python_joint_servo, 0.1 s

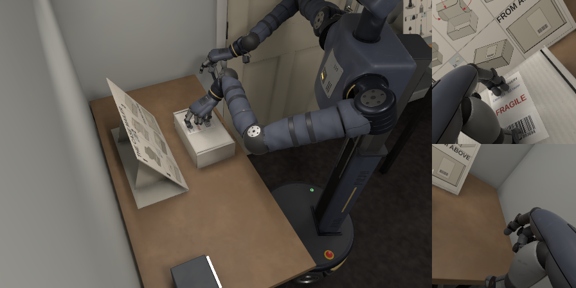R joints 17 80 -43 125 10 -43 75, 500 -340 131, 34 1 -94, 94 0 34, 47, tips 15 4 124, 15 89 125, 6 43 74, -10 40 66, -22 39 60. L joints 65 -1 -85 80 26 -99 99, 553 -73 100, 4 2 -100, -92 -39 -4, 60, tips 15 -9 124, 24 -84 126, 6 -84 125, -10 -40 66, -21 -40 59. Torso joints 789. Base. Camera 537 889 1068, -4 -66 -75, -100 4 1
right.servo_j([0.297, 1.390, -0.747, 2.181, 0.175, -0.752, 1.311])
right.gripper.move(0.047)
right.move_thumb(0.015, 0.004, 0.124)
right.move_index(0.015, 0.089, 0.125)
right.move_middle(0.006, 0.043, 0.074)
right.move_ring(-0.010, 0.040, 0.066)
right.move_little(-0.022, 0.039, 0.060)
left.servo_j([1.142, -0.021, -1.479, 1.393, 0.453, -1.725, 1.729])
left.gripper.move(0.060)
left.move_thumb(0.015, -0.009, 0.124)
left.move_index(0.024, -0.084, 0.126)
left.move_middle(0.006, -0.084, 0.125)
left.move_ring(-0.010, -0.040, 0.066)
left.move_little(-0.021, -0.040, 0.059)
torso.move(0.789)
base.move(0.000, 0.000, 0.000)

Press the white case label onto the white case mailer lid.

right.servo_j([0.297, 1.394, -0.746, 2.182, 0.175, -0.749, 1.313])
right.move_middle(0.006, 0.044, 0.074)
left.servo_j([1.204, -0.105, -1.515, 1.245, 0.565, -1.696, 1.694])
left.move_thumb(0.015, -0.010, 0.124)
left.move_index(0.024, -0.084, 0.125)
